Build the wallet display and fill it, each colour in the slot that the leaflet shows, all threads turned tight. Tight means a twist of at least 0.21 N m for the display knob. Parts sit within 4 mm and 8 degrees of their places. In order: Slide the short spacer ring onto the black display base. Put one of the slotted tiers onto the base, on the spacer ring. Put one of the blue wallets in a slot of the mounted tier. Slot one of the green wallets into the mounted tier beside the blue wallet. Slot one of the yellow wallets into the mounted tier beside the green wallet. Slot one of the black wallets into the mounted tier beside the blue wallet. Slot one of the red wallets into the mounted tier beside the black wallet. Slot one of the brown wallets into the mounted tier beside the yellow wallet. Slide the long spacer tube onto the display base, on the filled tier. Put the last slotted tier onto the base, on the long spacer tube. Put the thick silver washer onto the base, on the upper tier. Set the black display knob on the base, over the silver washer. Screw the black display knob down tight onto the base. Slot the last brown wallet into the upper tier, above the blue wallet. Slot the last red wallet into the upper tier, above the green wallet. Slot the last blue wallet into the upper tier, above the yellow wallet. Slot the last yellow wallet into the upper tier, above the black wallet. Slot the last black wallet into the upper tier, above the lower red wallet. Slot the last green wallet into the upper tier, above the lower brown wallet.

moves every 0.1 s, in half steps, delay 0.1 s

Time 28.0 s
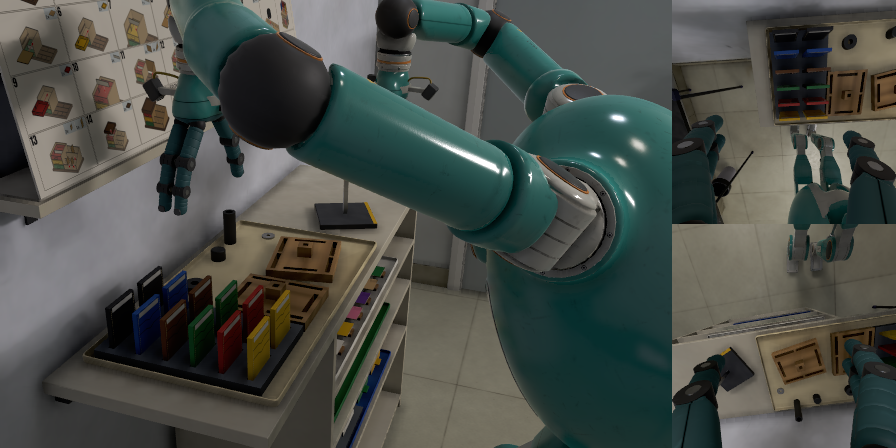C524 R528593542499600499460499408126t500425646i512574647m488574647e580547595 L462580453501600500540500592126t500575645i512426647m488426647e490533386

hold
B500499500
B500496499
B500493498
B501489498
B501485497
B501482497
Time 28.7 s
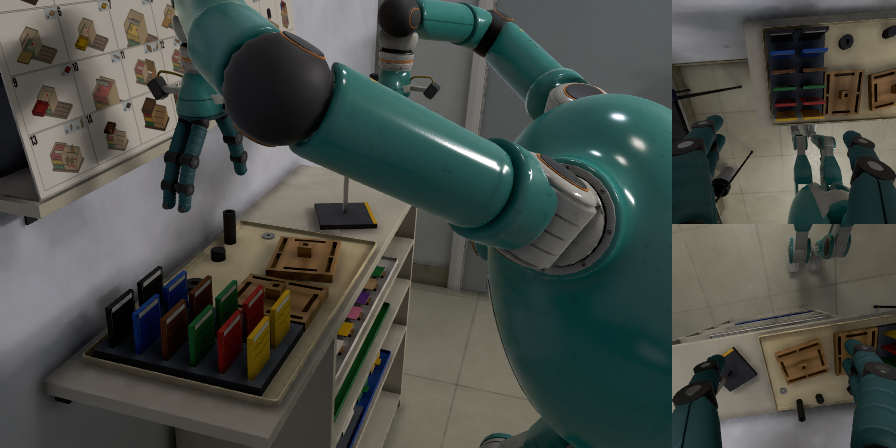C524 R529593544499600499460499408126t500425646i512574647m488574647e581547597 L463580456501600500540500592126t500575645i512426647m488426647e491533389

B501479496
B502475495
B502472494
B502470494
B502469494
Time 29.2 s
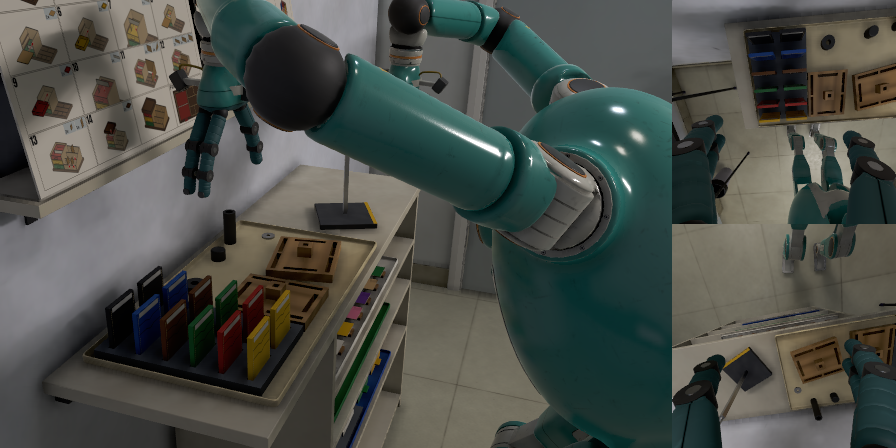C524 R535593557499600499458499409126t500425646i512574647m488574647e588547609 L467580470501600500542500591126t500575645i512426647m488426647e494533403

B502467494
B502465493
B502463493
B502462492
B502462492
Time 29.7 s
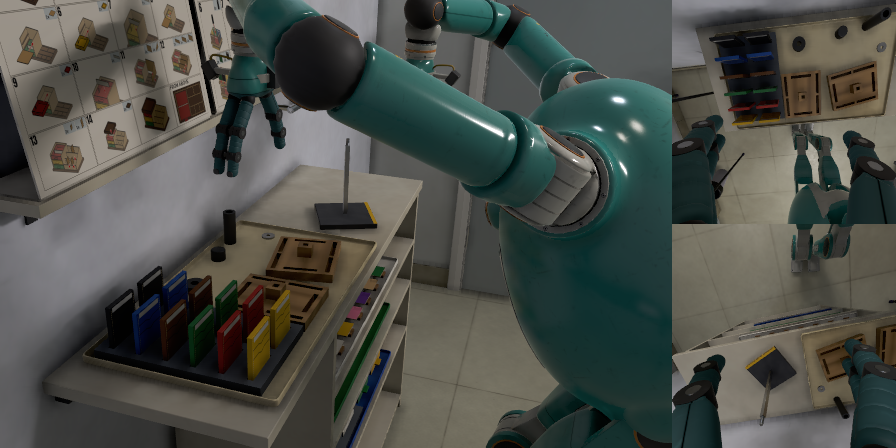C524 R544593576499600499456499410126t500425646i512574647m488574647e598547627 L474580491501600500544500590126t500575645i512426647m488426647e499533423

B502461492
B502461493
B502462493
B502463493
B502464493
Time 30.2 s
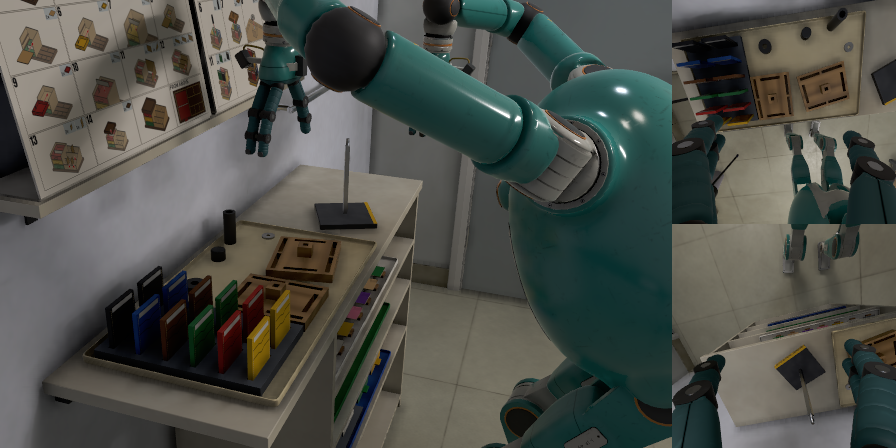C524 R555593598499600499453499412126t500425646i512574647m488574647e611547647 L482580515501600500546500589126t500575645i512426647m488426647e506533446

B502466493
B502468493
B502469494
B502472494
B501475495
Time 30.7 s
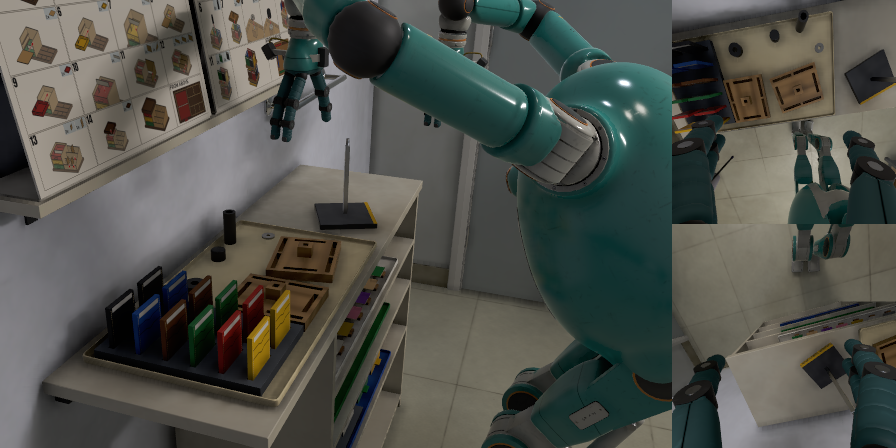C524 R565593616499600499451499413126t500425646i512574647m488574647e622547664 L490580535501600500549500587126t500575645i512426647m488426647e512533465

B501478496
B501480496
B501484497
B501488498
B501491498
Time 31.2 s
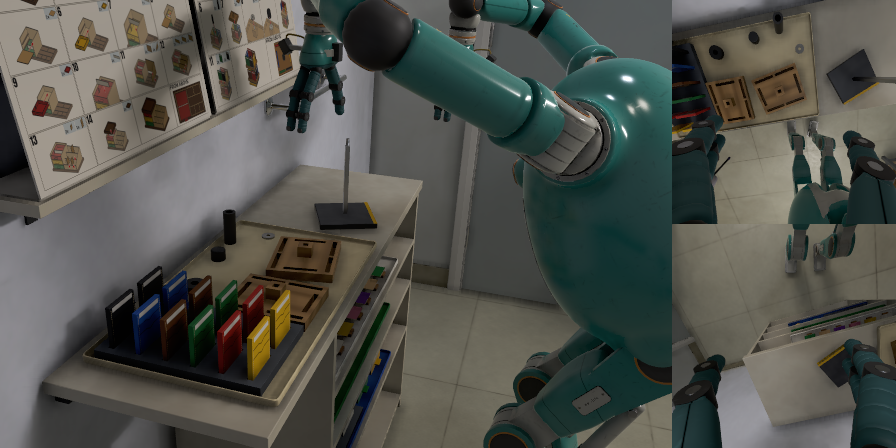C524 R572593628499600499450499414126t500425646i512574647m488574647e630547674 L496580548501600500550500586126t500575645i512426647m488426647e517533478

B500495499
hold
hold
hold
hold
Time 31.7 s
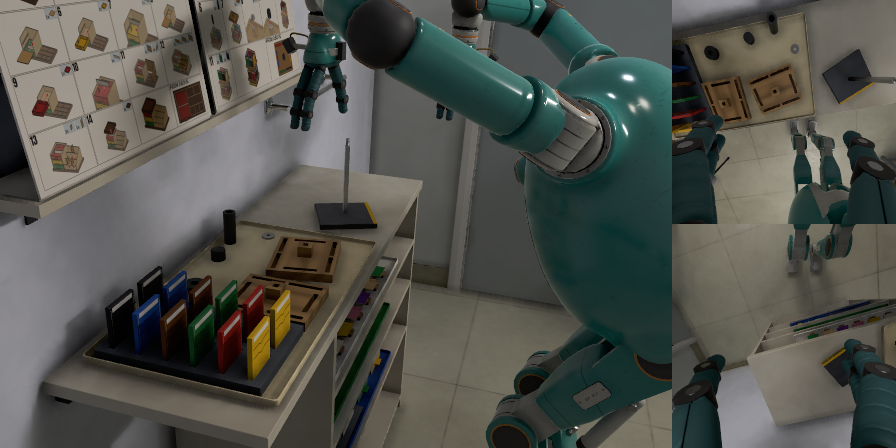C524 R573593630499600499449499414126t500425646i512574647m488574647e631547676 L497580550501600500550500586126t500575645i512426647m488426647e518533480

hold
hold
hold
E504498
E523491
E555480
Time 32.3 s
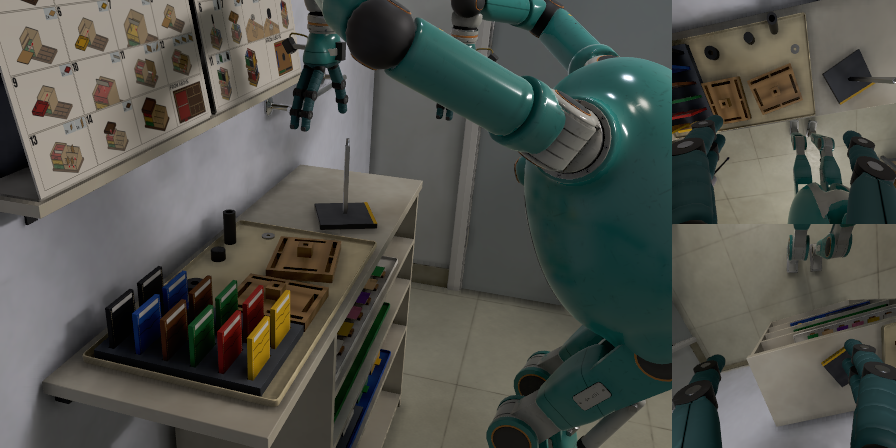C524 R573593630499600499449499414126t500425646i512574647m488574647e631547676 L497580550501600500550500586126t500575645i512426647m488426647e518533480

E588468
E611459
E617456
E604461
E575472
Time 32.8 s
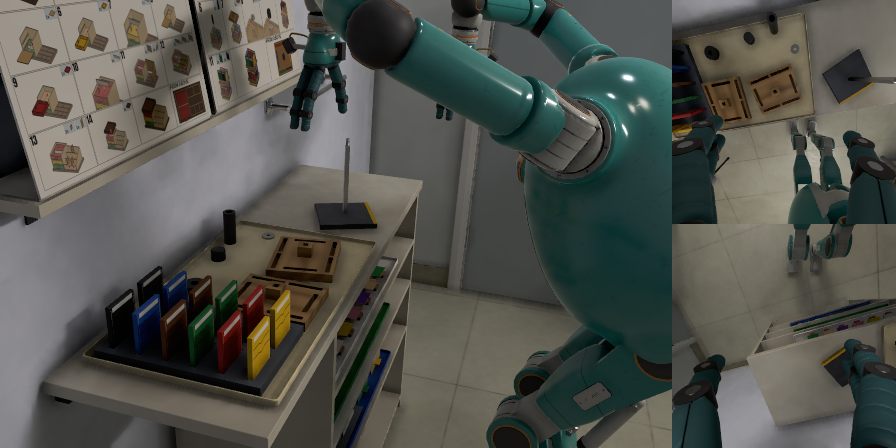C524 R573593630499600499449499414126t500425646i512574647m488574647e631547676 L497580550501600500550500586126t500575645i512426647m488426647e518533480

hold
hold
hold
hold
hold
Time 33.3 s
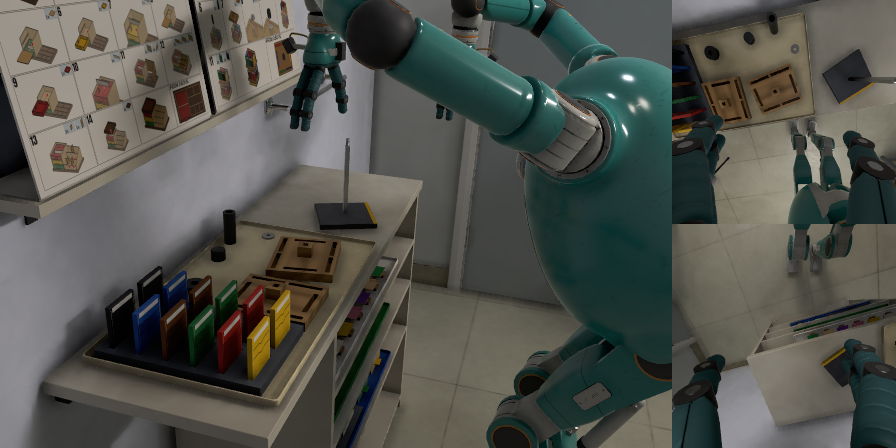C524 R573593630499600499449499414126t500425646i512574647m488574647e631547676 L497580550501600500550500586126t500575645i512426647m488426647e518533480

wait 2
R484498508496488502500 L486514496498494504500t500492500i500509500m500509500
R466496517492472506500 L470530491496488510500t500488500i500512500m500512500
R449498529492460510500 L460542489496486516500t500489500i500511500m500511500
R443500539490452512500 L456546487496486518500t500492500i500511500m500511500
R443504545490450514500 L452554481496484522500t500493500i500511500m500511500
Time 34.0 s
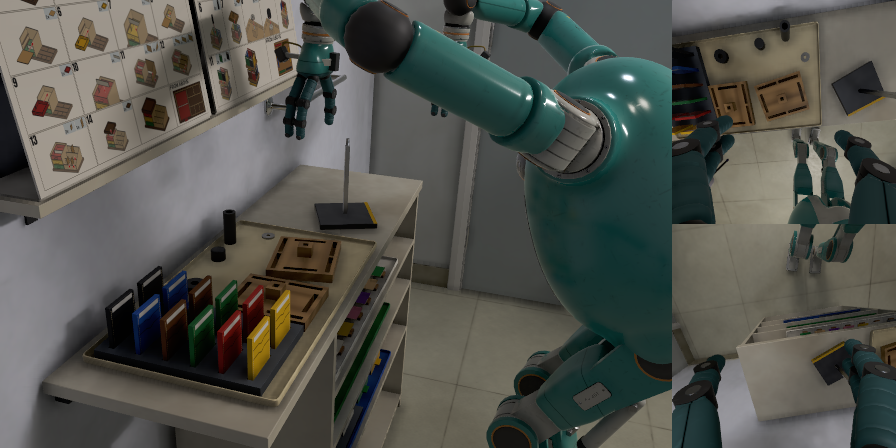C524 R566592634496600494466493406126t500425646i512574647m488574647e630549677 L491585548494600497544505590109t500564646i512438647m488438647e517535480

R443510547492448516500 L448562477494484524500t500494500i500511500m500511500
R445514547492448516500 L449566473495486526500t500494500i500511500m500511500
R449518547490448514500e488520502 L449568471495486530500t500493500i500511500m500511500e496518486
R451522545490448514500 L451570471497486532500t500492500i500511500m500511500e496518488
R453524545490448516500 L455570471499488530500t500492500i500511500m500511500e496520488
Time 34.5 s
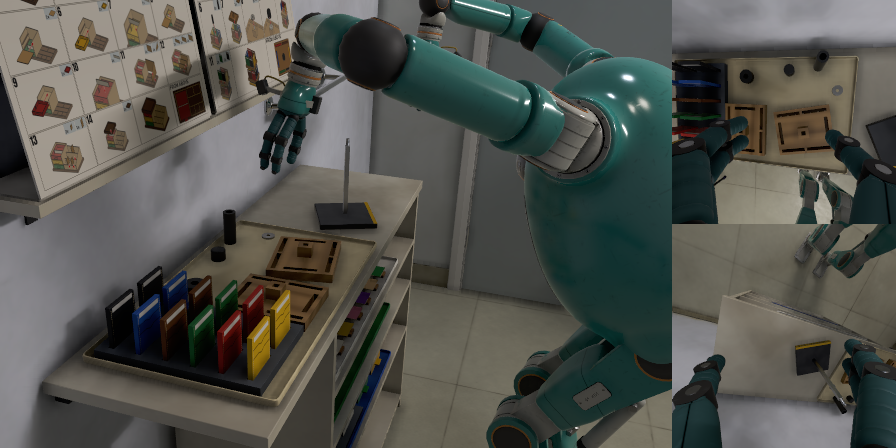C524 R551595646489597481515482403126t500425646i512574647m488574647e627556678 L477602541472596489528518594083t500554646i512454647m488454647e515540477

R455526541488450518500 L457572471501488530500t500491500i500505500m500505500
R457526537488450518500 L457570473505488530500t500491500i500504500m500504500
R457526533488450520500 L457568471507490530500t500491500
R459524531488450522500 L453566469507490530500t500500499i500504499m500504499
R465526529490452524500 L451564465507490528500t500491498i500510498m500510498
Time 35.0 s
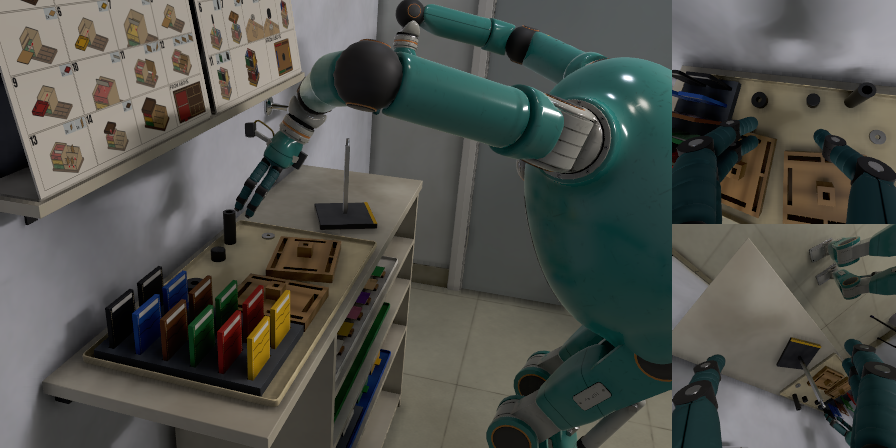C524 R539601656487592463561478424126t500425646i512574647m488574647e619564677 L464621533448584487511522597060t500540646i512464647m488464647e514547474

R469526525491454526500 L449560463507490526500t500497500i500502500m500502500
R474526523491454528500 L449556459505490524500t500488498i500506499m500506499
R476526521491456530500e474520489 L451552457506492522500t500500501i500495501m500495501e494526498
R482528520493464526500 L455544459504494518500
R490522516498474520500 L463538463502494516500
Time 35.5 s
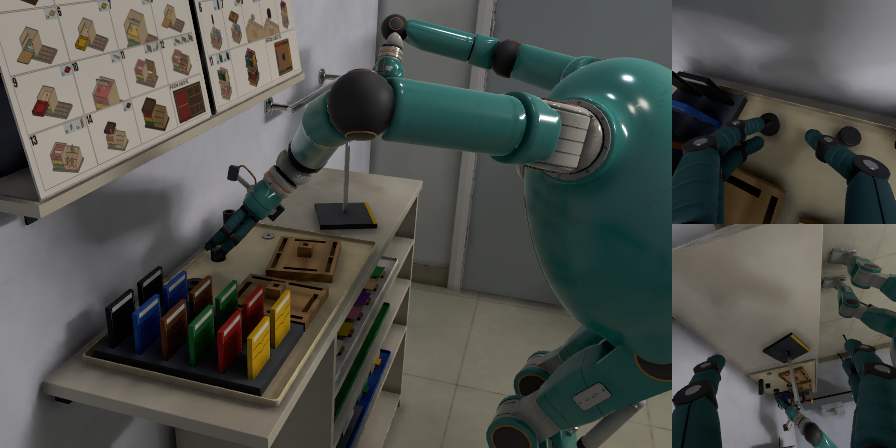C524 R530609663485584448591491459126t500425646i512574647m488574647e611572674 L450637523431571485497518598045t500532645i512470646m488470646e512556472

R496514508500486512500 L473530471502496512500t500502500
R498504504500496504500 L480522482500498506500
L490510490
hold
hold
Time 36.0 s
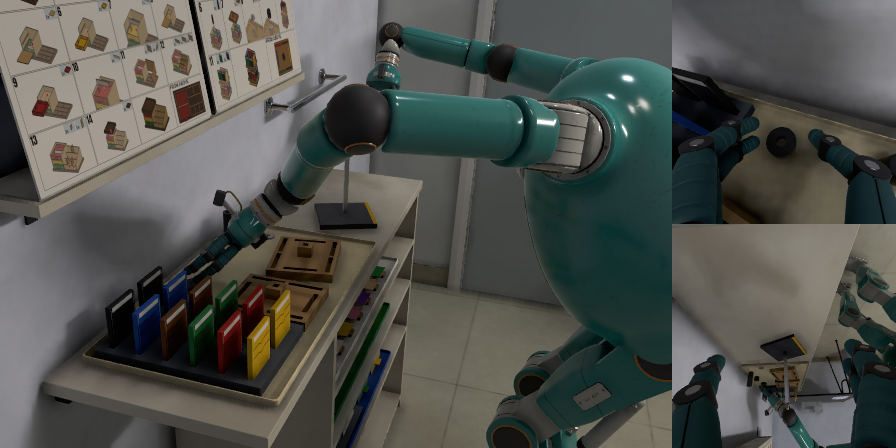C524 R529612665483582445596500470126t500425646i512574647m488574647e609574673 L443644516425565483492517598054t500536646i512465647m488465647e511561472

hold
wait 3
L498520494
L494536490t500496500i500504500m500504500
L494530492t500492500i500507500m500507500
L496512498t500495499i500504499m500504499
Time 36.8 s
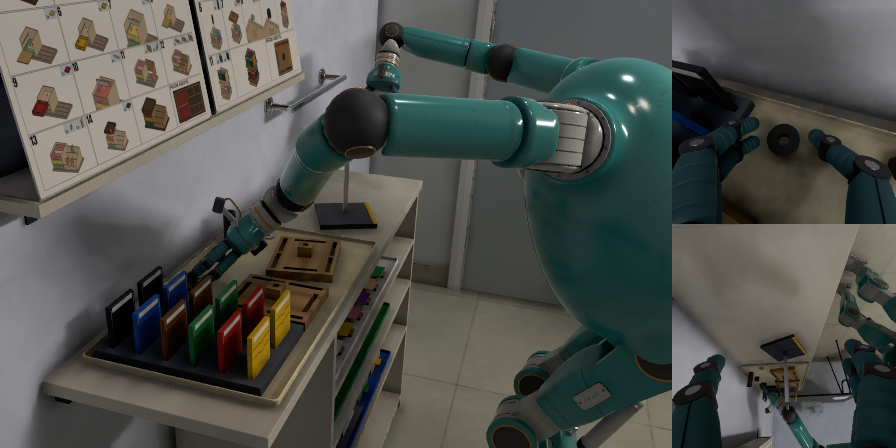C524 R529612665483582445596500470126t500425646i512574647m488574647e609574673 L443648515426565483493517598052t500535646i512466647m488466647e511563472

L500504502t500497500i500503500m500503500
Lt500495500i500505500m500505500
L500500500
Lt500499500i500501500m500501500
Lt500494498i500504499m500505499
